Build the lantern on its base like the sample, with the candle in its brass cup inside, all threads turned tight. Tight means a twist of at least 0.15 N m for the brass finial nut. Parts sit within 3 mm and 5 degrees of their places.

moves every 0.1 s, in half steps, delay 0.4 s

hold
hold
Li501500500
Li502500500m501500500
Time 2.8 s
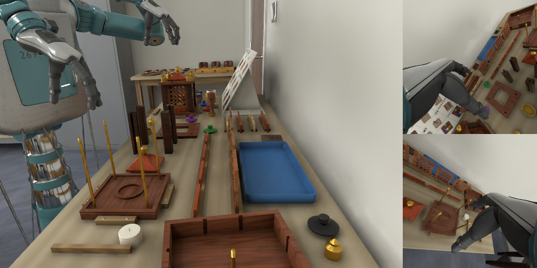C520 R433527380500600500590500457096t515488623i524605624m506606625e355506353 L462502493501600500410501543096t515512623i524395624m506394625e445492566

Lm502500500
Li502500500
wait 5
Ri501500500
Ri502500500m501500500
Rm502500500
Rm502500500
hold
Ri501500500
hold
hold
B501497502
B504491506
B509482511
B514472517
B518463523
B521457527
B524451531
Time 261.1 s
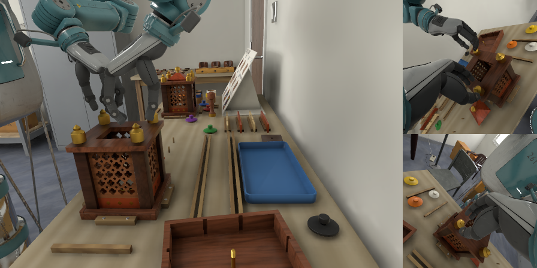C520 R468532364500600500401500489032t515524624i524571625m506571625e440467328 L442533394500600500408500540030t515474624i524429625m506429625e437480475

R500508500t499497501i500500501m500500501 L503508500t500505501m500500501
Rt500502500i500499500m500498500
R500502500t500496501i500501500m500500501 Lt500505501
Lt500502500
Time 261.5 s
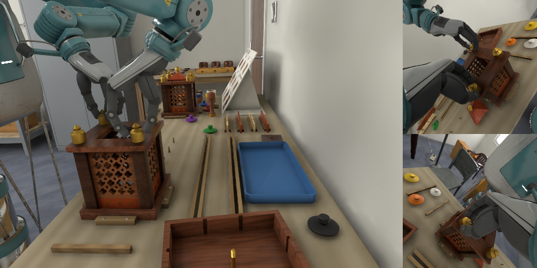C520 R468538364500600500401500489025t516528624i524568625m506568625e439471331 L441538394500600500408500540024t515471624i523431625m506432625e435483475

Lt499500500
Lt500499500
R500500500500502500500t500506500i500495500m500495500 L500500500500502500500t500495500i500504500m500506499
R500498500500506500500t500506500 L500498500500506500500t500495500
R500498500500514500500t500506500m500494500 L500498500500514500500t500495500i500504500m500506500
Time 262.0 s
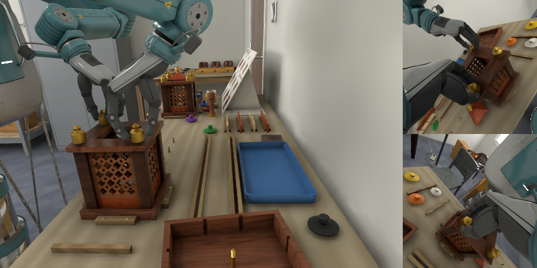C520 R468538364500600500401500489027t515526625i523568625m506568626e439471331 L442539394500600500408500540028t515475624i524432625m506432626e435483476

R500500500500526500500t500501500i500499500m500498499 L500500500500526500500t500500499i500504500m500504500
R500502500500536500500t500508498i500496499m500496498 L500502500500536500500t500497499i500501500m500501500e500470525
R501500499500538500500t501515495i499493498m500493496 L500502500500538500500t501489497i499504499m500503498
R501500499501538501500t502520493i499491497m500490496 L500500500499538501500t501482495i499507498m500506497
R500500500501540501500e500500460 L500500500499540501500t501480494i499509497m500508496
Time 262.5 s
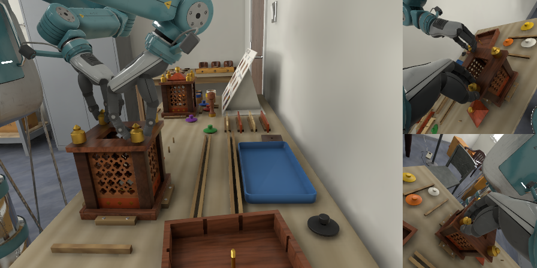C520 R468538364500600500400500496020t515530625i524565626m506564626e439471330 L442538394500600500411500547020t515472625i524436625m506437625e435482477

R500500500500540500500t503519494i498490497m500489496 L503498500500540500500
R500500500500538500500 L501500499500538500500i498510497m500509496
R500500500501552499500 L500500500501552501500i498509497e510450507
R500500500501578499500m499490496 L497500500501580501500
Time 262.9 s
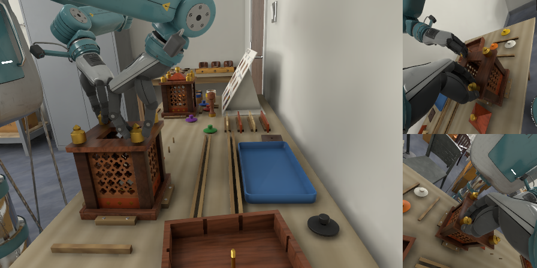C520 R468538364500600500403500523017t515532624i524564625m506564625e438473324 L442539394500600500427500569017t516470624i524437625m506438625e435477482

R500500500501584501500 L500500500499584501500
R500498500501556501500 L501498499499554501500
R500498500500526500500 L501498501499524501500
R500500500500512500500 L500500500500512500500e510478485
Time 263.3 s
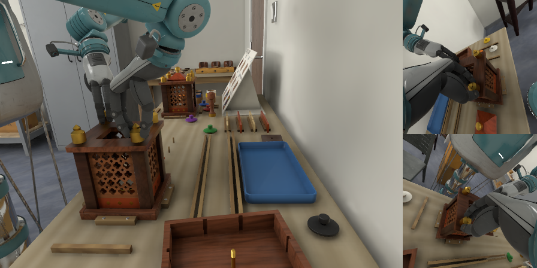C520 R468538364501600500417500556017t515531624i524564625m507563625e438473314 L442539394500600501456499590017t515469624i524437625m507438625e435469485

R500500500500508500500e500494492 L500500500500510500500
R501500501500508500500 L500498500500508500500
R501500501500508500500 L500500500500508500500
R500500500500508500500 L500500500500510500500
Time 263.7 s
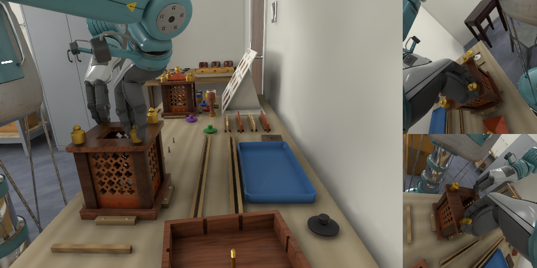C520 R468538364500600500441500581017t515531624i524564625m506563625e434475301 L442539394500600500489500599017t515469624i524436625m507438625e440456481

R500500500500508500500 L500498500500510500500
R500500500501510501500 L500498500500508500500
R501500501500510500500 L499500501499508501500
R501500501500510500500 L500500500499510501500
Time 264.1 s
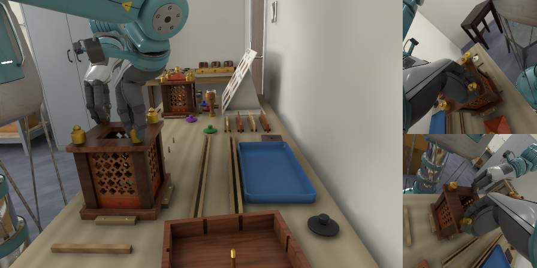C520 R468538364500600500446500584017t515531624i524564625m506563625e434474299 L442539394500600501496499600017t515469624i524436625m507438625e441452479

R500498500500508500500 L500500500500510500500e509470477
R500498500500508500500 L500498500500508500500
R500500500500510500500 L499498501500508500500
R500500500500510500500 L499500501500510500500e506484483
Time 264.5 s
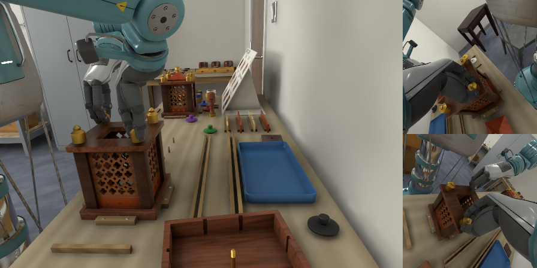C520 R468538364500600500452500588017t516531624i524564625m506563625e433474297 L442539394499600500502500600017t515469624i524436625m507438625e443448476

R500500500501510499500 L499500501500510500500e504488487
R501500501501508499500e496496493 L501498501499508499500e502490490
R501500501500508500500e499498493 L503500500499508499500e500502500
R501498501500508500500 L501500499500508500500e498514510
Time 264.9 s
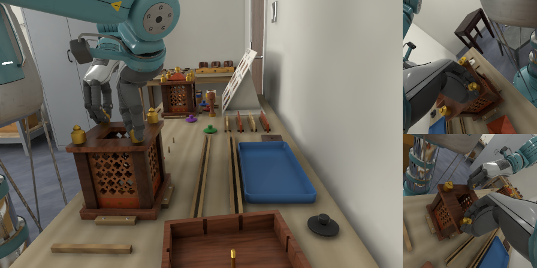C520 R468538364500600500458500591017t516531624i524564625m506563625e432474295 L442539394500600500509500600017t515469624i524436625m507438625e444443471

R501498501500510500500 L500498500500510500500e496526518
R501500501500510500500 L500498500500510500500e496524518
R499500501500510500500 L499498501500510500500
R500498500500508500500 L500498500500510500500
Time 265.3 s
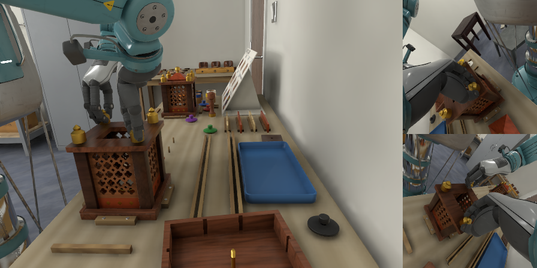C520 R468538364500600501464499593017t516531624i524564625m506563625e431474294 L442539394500600500515500599017t516469624i524436625m507438625e445441469

R500498500500508500500 L500500500500508500500
R500500500500508500500 L500498500500508500500
R500500500500526500500 L500500500500526500500e493546518
R500500500499558501500 L500500500500558500500e493578513
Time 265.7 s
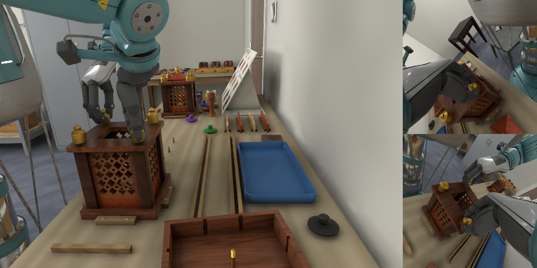C520 R468538364500600501470500595017t515531624i524564625m506563625e431474292 L442539394500600500522500598017t516469624i524436625m507438625e444446472

R500500500499582501500 L499498501499580501500
R500500500500584500500 L499498501499584501500
R497500500503578500500e479500467 L500498500499580501500
R499500501501576501500e471540478 L499498501500578500500
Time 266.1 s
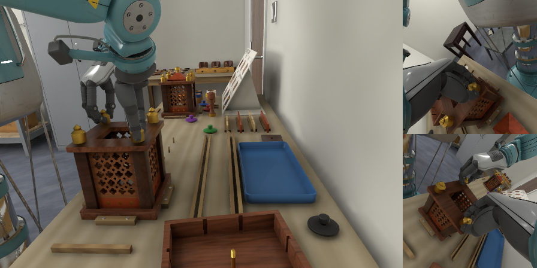C520 R468538364500600500485500599017t515531624i524564625m506563625e430473290 L442539394501600501536499593017t516469624i524436625m507438625e443451474

R497502503501586501500e459584492 L499498501500586500500
R500500500500598500500t503519493m500492497e459600512 L500498500500598500500
R501500499500600500500 L500498500500598500500
R503500500500592500500 L500498500500586500500e509494427
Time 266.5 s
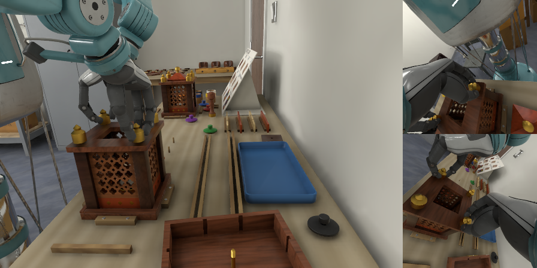C520 R467539364500600500541500591017t515531624i524563625m506563625e426470281 L442539394500600500581500558017t515469624i524436625m507438625e445462469

R503498500501564499500 L500498500501560499500
R503498500500530497500 L501498501501528499500
hold
hold
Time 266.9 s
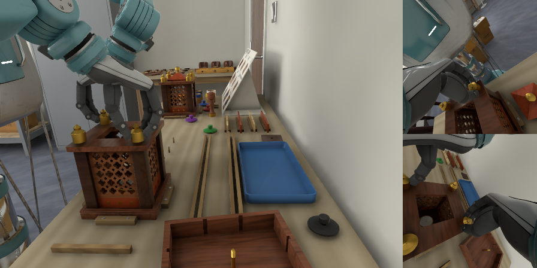C520 R467539364499600500588500547017t515531624i524563625m506563625e419487283 L442539394500600499600500496017t515469624i524436625m507438625e448464453

Lt501484495
R501498499499496501500t501509498i499496499m500496499 L500498500500496500500t500492498i499505498m499504498
R503498500499490501500t500499500i500501500m500501500 L501496501500490500500t500501500i500499500m500499500
R503498500500478500500 L501498501500478500500
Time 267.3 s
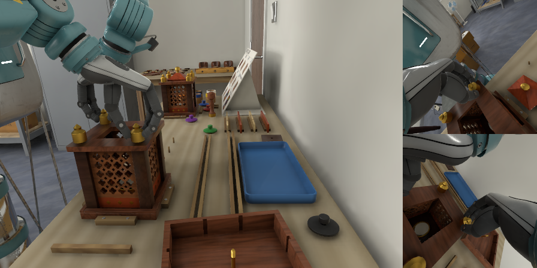C520 R467538364501600501596499528017t516531624i524563625m506563625e418492287 L442539394500600500597500477017t515469624i524436625m507438625e449463446

R501500499500464500500t500499500i500502500m500502500 L500500500500464500500t500502500i500498500m501499500
R499504499499434501500t500499500i500503500m500503500 L500502500500434500500t500502500i500498500m500499500e495500552
R500504500499406501500t500498500i500504500m500504500e513440468 L501502501500408500500t501502500i500498500m500498500
R500502500501400501500 L500502503499402501500t501502500
R501498499503408500500i500501500 L500500503499408501500
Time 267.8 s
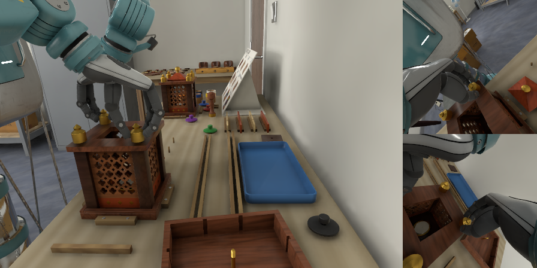C520 R467538364500600500593499535021t516528625i524564625m506563625e419490286 L442538394500600500599500484020t515470624i524434625m507436625e449463448

R501500499500416500500t499499500 L499500501500414500500t500501500m500499500e479488570
R501500499500416500500 L500500500500416500500m500499500
R501500501500414500500 L500500500500414500500m500499500e484466549
R500498503503420500500 L500500500500420500500t500501500e491450531
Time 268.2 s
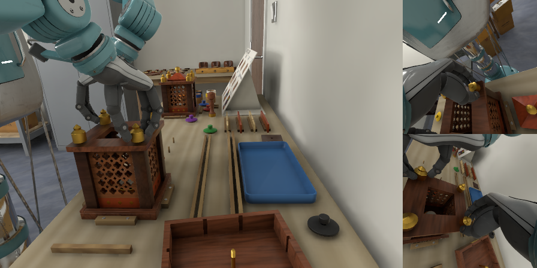C520 R467539364500600499559501581026t516527625i524568625m506567625e421480280 L442539394501600500592499540024t515472624i524432625m507434625e447462462

R499496501503436500500 L500498500499438499500
R499498499500450500500 L500500500499452499500e503450494
R500500500500456500500 L500500500499456501500e503458494
R501500501500458500500 L497500500500458503500e496492510
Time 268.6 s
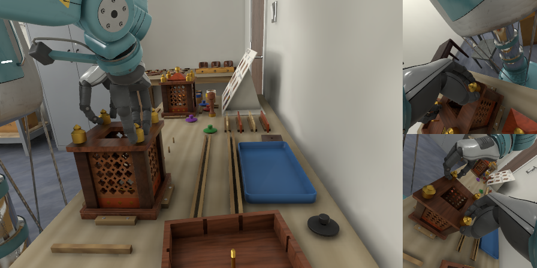C520 R468539363500600499503501600027t515526625i524568625m506568625e426477285 L442539394500600501552499586026t516473624i524432625m507433625e443459474

R501502501499456499500 L496500499500456503500e481546538
R500500500499440499500 L496502499500440500500
R499502501499422499500 L501502501501422499500
R501500501499408499500 L504500501500408497500
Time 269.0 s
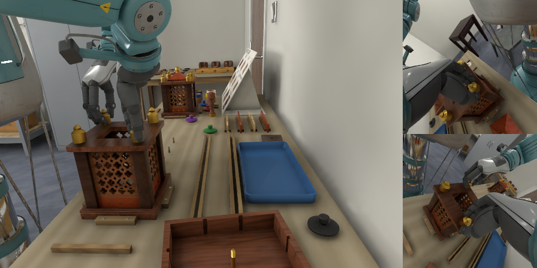C520 R468538364500600501464499593027t515526625i524568625m506568625e430478294 L442539394501600500515500599027t515474624i524432625m507433625e443448475

R501500501499396499500 L506500500500394497500
R500500500499394499500e517476612 L504498499500390497500
R500500500499406499500 L501498499500402497500e491586450
R501500499499428499500 L500498497500428497500
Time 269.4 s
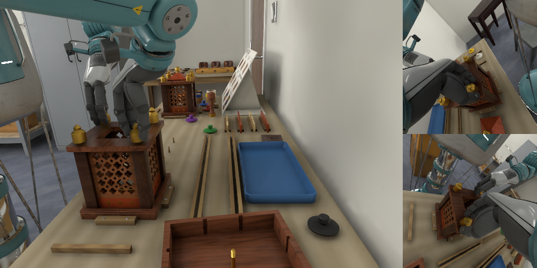C520 R468539364500600501428499570027t515526625i524568625m506568625e435477306 L441539394499600501474499597027t515474624i524432625m507433625e437463484

R500500500500462500500 L499500499500462497500
hold
L499502499
R501500501499500499500
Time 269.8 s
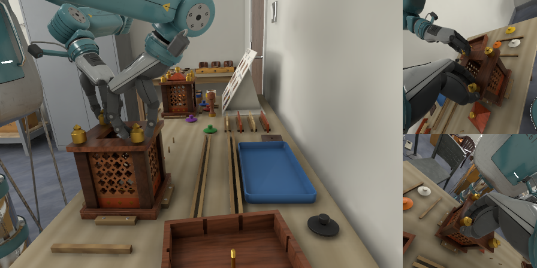C520 R468538364500600501400500506027t515526625i524568625m506568625e438473327 L442539394500600500416499555027t515474624i524432625m507433625e433482480

hold
R500500500 L500500500
R500500500500502500500t500506500i500496500m500495500 L500500500500502500500t500497500i500505500m500505500
R500500500500506500500i500495500 L500498500499506501500t500496500
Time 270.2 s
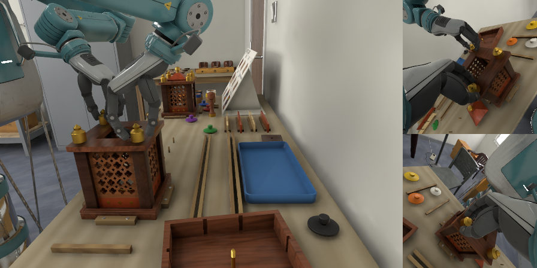C520 R468538364500600501401500489027t515526625i524568625m506568625e438472331 L442538394501600500408501539027t515474624i524432625m507433625e432487476

R500500500500512500500t500506500i500495500m500495500 L500498500500512503500i500505500m500505500
R500500500500524500500t500501500m500501500 L501500501500524500500t500501501m500501500
R500502500500546500500t501507498i500497499m500496498 L501502501500546500500t500496499i499502499m499504498
R501502499501578501500t501514496i499494498m500492497 L500502500501580501500t500488497i499505498m499506497e504438547
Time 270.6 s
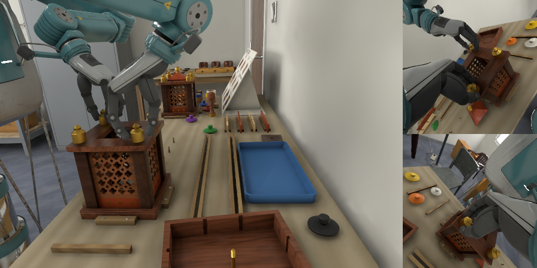C520 R468538364500600500401500489025t515527625i524567625m506567625e438472331 L442539394501600500408501540026t516474624i524433625m507433625e432487476

R500500500501592501500t502514496m500491497e493514407 L500502500501592501500t501482494i499508497m499509496
R500500500501572501500t501514495i498494498 L500498500499570501500t501482494i499509497
R500500500501546501500t501516495i498493498m499491497 L503498500497546500500m500509497
R500500500500482500500m499491496 L500500500500482500500
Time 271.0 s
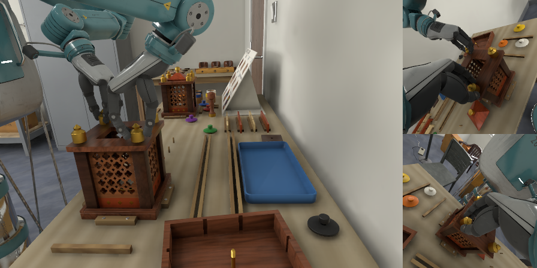C520 R468538364501600500400501508019t515530625i524564626m506566626e438473327 L442539394500600500417500557021t516473625i524437626m507437626e432483481

Lt500483495
L500500500
hold
hold
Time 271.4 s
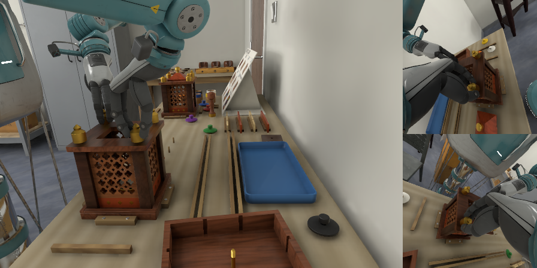C520 R468539364500600500417500555017t515532624i524564625m507565626e437476312 L442539394500600500456500590017t516470624i524438625m506438625e433472486

R500498500500504500500t500512496i499494498m500493497 L501498501500506500500t500488497i499505499m500506498
R500498500500514500500 L500498500500514500500
R500500500500532500500 L500500500500532500500t500487496i499506498m500507497e510468504
R503500500500546500500t500513496 L503500500499546501500t500488496m500506497
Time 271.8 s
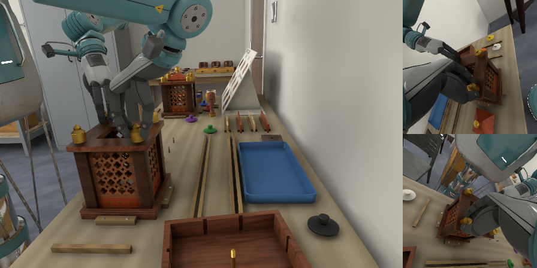C520 R468539364500600500410500543017t516532624i523564625m506564625e437475316 L441539394500600501443499582017t515470624i524439625m506438625e433475485

R500500500500490500500 L500500500500488500500i499506498
Lt500488497
hold
hold
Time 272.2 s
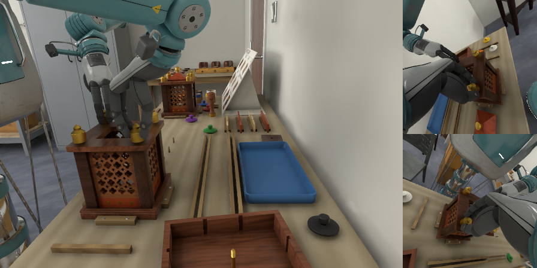C520 R468539364500600500415500553017t515532624i523563625m506564625e437476312 L441539394500600501453499588017t516471624i524438625m506438625e434472486

hold
R500498500500504500500 L500498500500506500500
R500498500500514500500 L500498500500514500500
R500498500500532500500 L500498500500532500500
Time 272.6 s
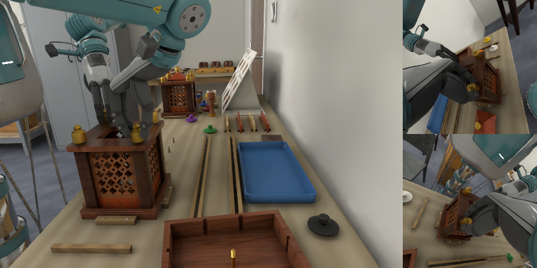C520 R468539364500600500413500549017t516532624i523564625m506564625e437476314 L441539394500600501449499586017t514470624i524439625m507437625e433474486

R500500500501548501500e486504449 L500500500499550501500
R500500500501558501500 L500500500499560501500t502488497
R500500500500562500500 L500498500499562501500
R500500500500562500500 L500498500499562501500
